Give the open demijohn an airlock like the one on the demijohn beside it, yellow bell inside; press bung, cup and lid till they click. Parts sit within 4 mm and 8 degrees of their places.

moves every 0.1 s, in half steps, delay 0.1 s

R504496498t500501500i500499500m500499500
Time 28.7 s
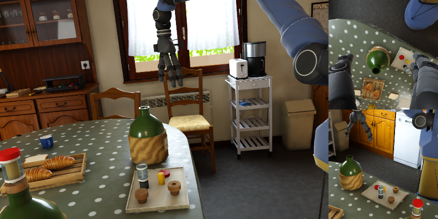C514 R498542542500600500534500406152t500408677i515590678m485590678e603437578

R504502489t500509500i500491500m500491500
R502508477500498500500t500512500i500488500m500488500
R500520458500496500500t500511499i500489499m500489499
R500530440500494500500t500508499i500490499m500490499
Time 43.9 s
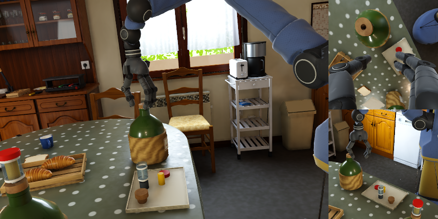C514 R468559512500600501578501437063t500457676i515542678m485542678e562441563

R501546409
R502550411
R501554413
R501558418
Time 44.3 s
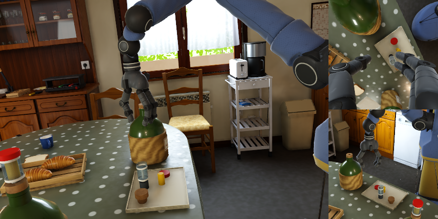C514 R467570492500600501578501437063t500457676i515542678m485542678e550442554

R500564425e431554486
R500564436e435560493
R500560453e449544486
R502548468
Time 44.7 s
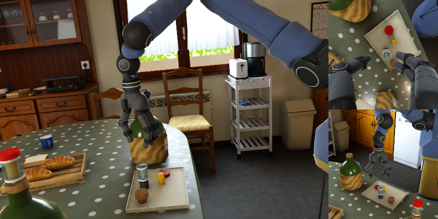C514 R467584475500600501578500437063t500457676i515542678m485542678e536450547

R503534483
R505522496
R503510501
hold
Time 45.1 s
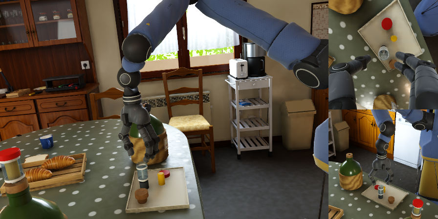C514 R467593471500600500578500437063t500457676i515542678m485543678e531454545

hold
hold
hold
R502510499t500504500i500495500m500495500
R502526499
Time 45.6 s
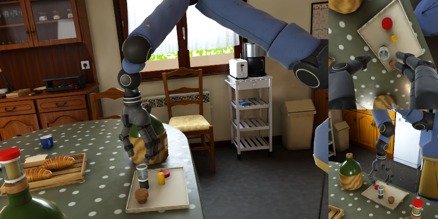C514 R467594471500600500578500437063t500457676i515542678m485542678e531454545

R502540499t500505500
R501548497t500504500i500495500m500496500
R502546499t500504500m500496500
R502538499t500504500i500496500m500496500
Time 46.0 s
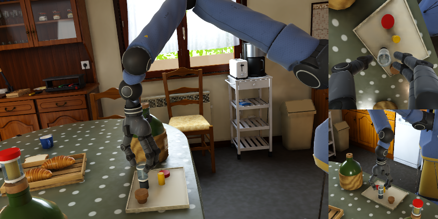C514 R467604471500600500578500437052t500462676i515536678m485537678e527458544

R504524498t500504500i500496500m500496500
R504512498t500504500i500496500m500496500
Rt500504500i500496500m500496500
Rt500504500i500496500m500496500
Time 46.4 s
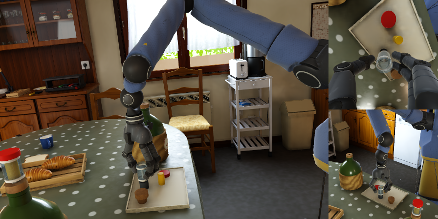C514 R467609471500600500578500437042t500467676i515531678m485532678e524461543

R502498499t500504500i500496500m500496500
Rt500504500i500496500m500496500
Rt500504500i500496500m500496500
Rt500504500i500496500m500496500
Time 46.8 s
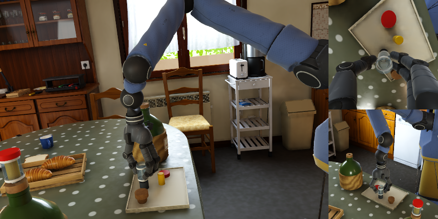C514 R467610471500600500578500437033t500472676i515526678m485527678e524462543

Rt500499500i500501500m500496500
Ri500501500m500496500
Rt500506498i500496499m500497499
Rt500516495i500489497m500492497
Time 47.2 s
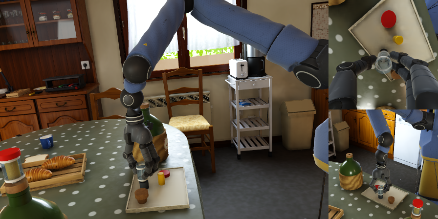C514 R467609471500600500578500437032t500471676i515526678m485524678e524462543

Rt500517495i500488497m500491497
Ri500488496m500490496
Rt500515495i500487496m500488496
hold
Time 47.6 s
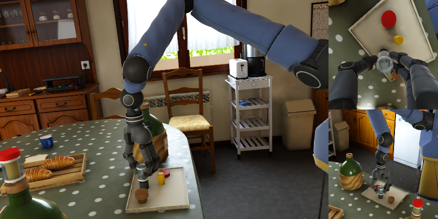C514 R467610471500600500578500437027t500475676i515525678m485524677e524462543

hold
R502480499t500516494i500486495m500488496
R502464499m500487496
R504450503t500517494i500485495
R502440510m500487496
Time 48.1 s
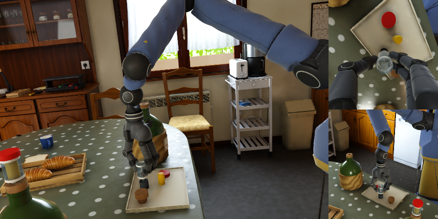C514 R466606471500600500578500437026t500476676i515524677m485524677e525460544

R503426525
R504418542e546480540
R505416553t500518493i500485495m500486495
R502418556t500521492i500483495m500484495
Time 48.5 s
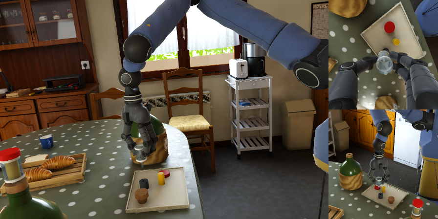C514 R467591477500600500578500437026t500476676i515524677m485524677e534454550

R503418558t500521491i500482494
R502418561
R503422563
R504422564
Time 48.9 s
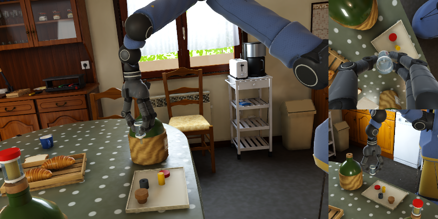C514 R467573490500600499578500437025t500476675i515524677m485524677e547449559

R503424567
R503426572
R504430573
R505432575
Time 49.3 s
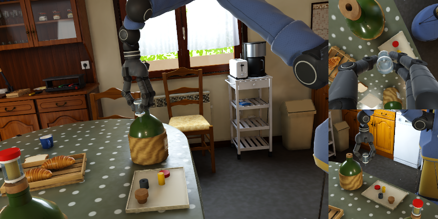C514 R467557505500600499578500437025t500476675i515524677m485524677e559445565

R504438578e546462494
R505444582e542458487
R504452584e535476499
R504470582
